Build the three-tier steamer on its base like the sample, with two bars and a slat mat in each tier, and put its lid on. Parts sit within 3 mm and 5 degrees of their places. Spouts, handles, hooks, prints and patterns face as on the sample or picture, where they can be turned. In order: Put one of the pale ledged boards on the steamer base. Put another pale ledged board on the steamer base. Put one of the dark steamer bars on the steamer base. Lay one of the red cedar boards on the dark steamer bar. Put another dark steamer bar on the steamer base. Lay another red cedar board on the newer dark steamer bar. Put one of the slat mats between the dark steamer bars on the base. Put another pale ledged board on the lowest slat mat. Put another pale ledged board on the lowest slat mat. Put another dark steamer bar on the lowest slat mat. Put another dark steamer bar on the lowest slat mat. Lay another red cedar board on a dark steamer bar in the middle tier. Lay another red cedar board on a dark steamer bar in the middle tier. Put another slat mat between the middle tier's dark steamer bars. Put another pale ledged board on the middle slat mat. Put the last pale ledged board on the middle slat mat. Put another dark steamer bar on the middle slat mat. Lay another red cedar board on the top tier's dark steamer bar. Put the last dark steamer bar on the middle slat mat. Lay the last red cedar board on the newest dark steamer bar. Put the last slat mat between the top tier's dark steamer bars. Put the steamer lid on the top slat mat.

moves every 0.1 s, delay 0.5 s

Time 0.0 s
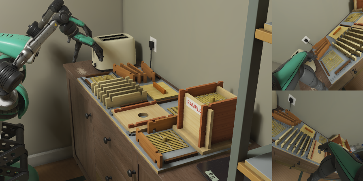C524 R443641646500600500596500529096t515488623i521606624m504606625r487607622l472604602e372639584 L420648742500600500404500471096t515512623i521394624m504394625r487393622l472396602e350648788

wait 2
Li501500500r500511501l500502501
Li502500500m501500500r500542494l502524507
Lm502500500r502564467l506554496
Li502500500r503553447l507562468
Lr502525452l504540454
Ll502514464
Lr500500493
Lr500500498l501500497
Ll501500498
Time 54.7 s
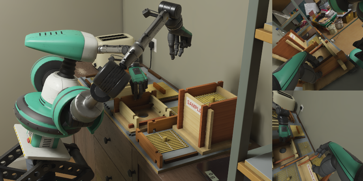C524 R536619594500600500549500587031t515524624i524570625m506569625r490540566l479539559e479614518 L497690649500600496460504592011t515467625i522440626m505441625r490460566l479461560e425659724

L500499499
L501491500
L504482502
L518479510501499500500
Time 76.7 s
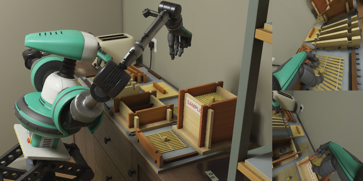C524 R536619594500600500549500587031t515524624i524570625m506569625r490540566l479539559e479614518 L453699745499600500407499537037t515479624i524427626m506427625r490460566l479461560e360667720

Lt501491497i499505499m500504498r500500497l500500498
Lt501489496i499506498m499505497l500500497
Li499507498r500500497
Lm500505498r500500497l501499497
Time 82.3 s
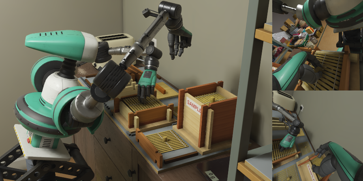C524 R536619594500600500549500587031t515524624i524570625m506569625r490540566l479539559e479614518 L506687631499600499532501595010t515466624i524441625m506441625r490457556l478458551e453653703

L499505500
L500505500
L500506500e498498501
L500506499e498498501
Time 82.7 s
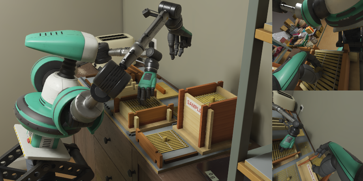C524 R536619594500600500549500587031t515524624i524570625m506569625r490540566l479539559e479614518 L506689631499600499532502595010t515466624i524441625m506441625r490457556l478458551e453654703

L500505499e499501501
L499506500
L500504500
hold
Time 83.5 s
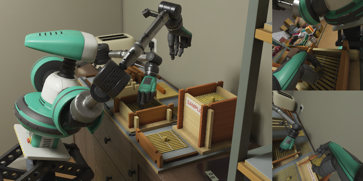C524 R536619594500600500549500587031t515524624i524570625m506569625r490540566l479539559e479614518 L506694631499600499532502595010t515466624i524441625m506441625r490457556l478458551e453656704

Lt500499500i500501500m500501500
L500500500t500501500i500499500m500499500
Lt500501500i500498500m500498500
Lt500502500i500497500m500497500
Lt500502500i500497500m500497500
Lt500507500i500493500m500493500r500501502l500501501
L499496500t500503500i500497500m500497500r500502506l501502505
L499487501t500506500i500494500m500493500r500502504l500502504
L497477505500498499500i500496500m500496500r500503504l501502506
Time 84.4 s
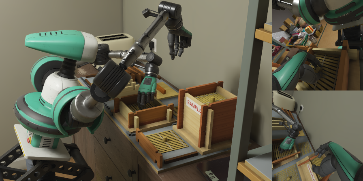C524 R536619594500600500549500587031t515524624i524570625m506569625r490540566l479539559e479614518 L506695631499600499532502595014t515468624i524439625m506439625r490457556l478458551e453656704

L491471516500492496500r500502504
L484470528500487493500l501500504e465486531
L477478539500483492500l500500502e453490538
L474486545501482492500r500500502e445495538
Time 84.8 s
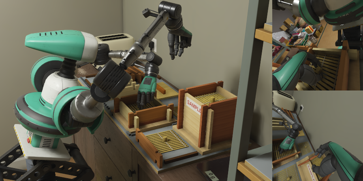C524 R536619594500600500549500587031t515524624i524570625m506569625r490540566l479539559e479614518 L506694631499600499532502595024t515473624i524434625m506434625r490458559l478460554e453656704

L473494547501482492500e440502535
L474497547502483492500e439503528
L473500546503483493500r500499501
L473501546503482493500
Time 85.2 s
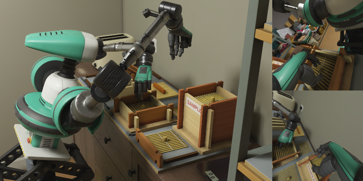C524 R536619594500600500549500587031t515524624i524570625m506569625r490540566l479539559e479614518 L502682639506600499519500598031t515476624i524430625m506430625r490461564l479461559e446652710

L473504547504482493500
L475508546504482493500
L477514542505483494500
L481519534505485495500
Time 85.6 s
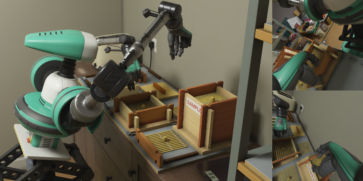C524 R536619594500600500549500587031t515524624i524570625m506569625r490540566l479539559e479614518 L491680659518598504493497600031t515476624i524430625m506430625r490461565l478461559e421651725

L489520519504490497500
L496517507502494498500
L500510501
hold
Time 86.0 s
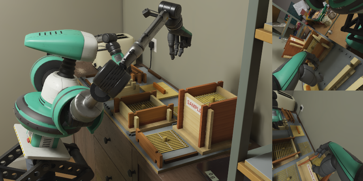C524 R536619594500600500549500587031t515524624i524570625m506569625r490540566l479539559e479614518 L481683679526595515467494594032t515476624i524430625m506430625r490460566l478461559e394657730

hold
L499507500500501501500t500499500i500501500m500501500
L499515499t500495500i500505500m500505500
L500518499
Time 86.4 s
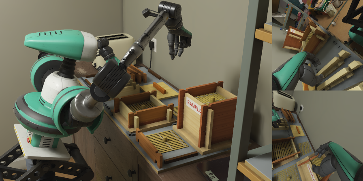C524 R536619594500600500549500587031t515524624i524570625m506569625r490540566l479539559e479614518 L477690686528593523454492588032t515476624i524430625m506430625r490460566l478461559e380661728

L500516500t500495500i500505500m500505500
L500510500t500496500i500505500m500505500
Lt500496500i500505500m500505500
Lt500496500i500505500m500505500
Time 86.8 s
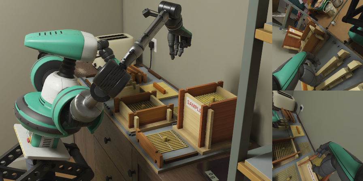C524 R536619594500600500549500587031t515524624i524570625m506569625r490540566l479539559e479614518 L477692686527594523455492589031t515476624i524430625m506430625r490460566l478461559e380662728

Lt500496500i500505500m500505500
Lt500496500i500505500m500505500
Lt500496500i500506500m500505500
Lt501493499i498504499m499506497
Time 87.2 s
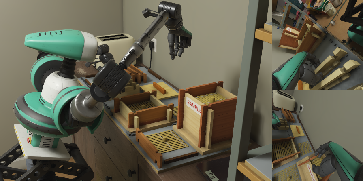C524 R536619594500600500549500587031t515524624i524570625m506569625r490540566l479539559e479614518 L477698686527594522455492589018t515470624i524437625m506437625r490460566l478461559e379663728

Lt502485495i498506498m499506497
hold
hold
hold
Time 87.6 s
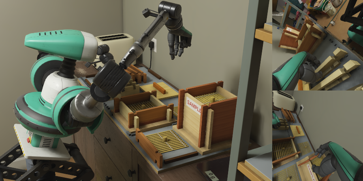C524 R536619594500600500549500587031t515524624i524570625m506569625r490540566l479539559e479614518 L477698686527594522455492589010t515467625i524442626m507442626r490460566l478461559e379663728

hold
hold
hold
hold
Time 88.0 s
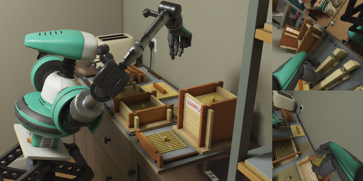C524 R536619594500600500549500587031t515524624i524570625m506569625r490540566l479539559e479614518 L477698686527594522455492589008t515465624i523443626m506443625r490460566l478461559e379663728

hold
L499490500
L499479500
L500468498500503500500
L500463496500507500500
L501464492500513500500e517488503
L502469487500517500500e521487503
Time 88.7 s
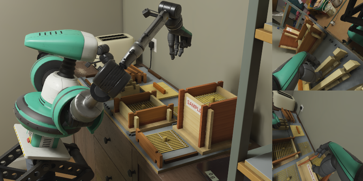C524 R536619594500600500549500587031t515524624i524570625m506569625r490540566l479539559e479614518 L477698686527594522455492589008t515465624i523443626m506443625r490460566l478461559e379663728

L503474483499519500500e524488503
L503479480499519500500e525491502
L504481477499519500500e526490501
L504484475500519500500e529489500
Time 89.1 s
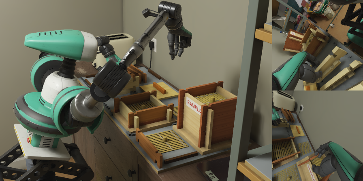C524 R536619594500600500549500587031t515524624i524570625m506569625r490540566l479539559e479614518 L477685685529594521461492592008t515465624i523442626m506442625r490460566l478461559e382661729

L504486473500519500500e529490499
L504489472499519500500e530491497
L505491471499519500500e531491496
L505493471499519500500e532492494
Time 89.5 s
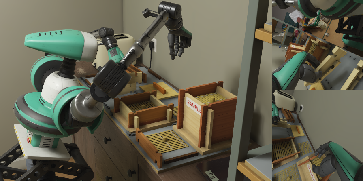C524 R536619594500600500549500587031t515524624i524570625m506569625r490540566l479539559e479614518 L478674677533594511487493599008t515465624i523442626m506442625r490460566l478461559e391656729

L505494471499519500500e533493492
L505495471499519500500e533494490
L505496470499519500500e534494488
L505497470499519500500
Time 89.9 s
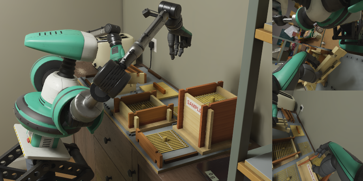C524 R536619594500600500549500587031t515524624i524570625m506569625r490540566l479539559e479614518 L480669667535594503512493599008t515465624i523442626m506442625r490460566l478461559e403652729

L505498471499519501500
L506498471500519501500
L506499470500519500500e534495479
L506499470499519500500e532494477
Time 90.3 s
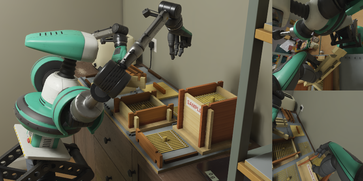C524 R536618594500600500549500587031t515524624i524570625m506569625r490540566l479539559e479614518 L482667653533594491542494591008t515465624i523442626m506442625r490460566l478461559e417649726

L505501470499519500500
L505504471499519500500
L505509474500518500500
L505513479500516500500
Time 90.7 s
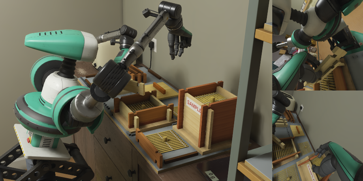C524 R536619594500600500549500587031t515524624i524570625m506569625r490540566l479539559e479614518 L485666640528594481565495575008t515465624i523442626m506442625r490460566l478461559e432647719

L503515488500512500500
L500514496500507500500e506505495
L499508500e501502500
Le499499501
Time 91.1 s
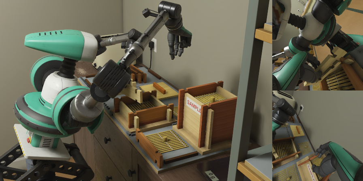C524 R536619594500600500549500587031t515524624i524570625m506569625r490540566l479539559e479614518 L487667627521594473584496554008t515465624i523442626m506442625r490460566l478461559e445646709

hold
L500499500
hold
L500501500500501501500
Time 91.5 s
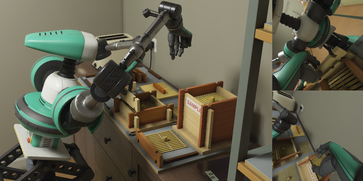C524 R536619594500600500549500587031t515524624i524570625m506569625r490540566l479539559e479614518 L488673622517594470591497541008t515465624i523442626m506442625r490460566l478461559e452649703

L500503499500502502500
L500506499500502502500
L500507500
L499509500500500501500
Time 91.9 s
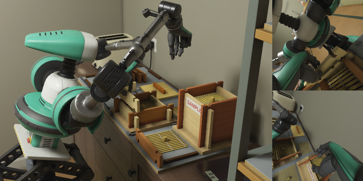C524 R536619594500600500549500587031t515524624i524570625m506569625r490540566l479539559e479614518 L488673623517594471591496541008t515465624i523442626m506442625r490460566l478461559e452649703

L499509500
L500509500
L500507500
hold
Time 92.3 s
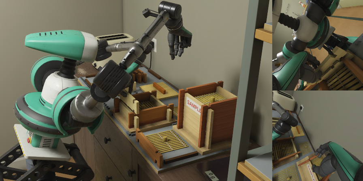C524 R536619594500600500549500587031t515524624i524570625m506569625r490540566l479539559e479614518 L488675622514594470592498539008t515465624i523442626m506442625r490460566l478461559e453650702

hold
hold
Lt501490497i499505498m500504498
L500499500t500497499i500502499m500502499
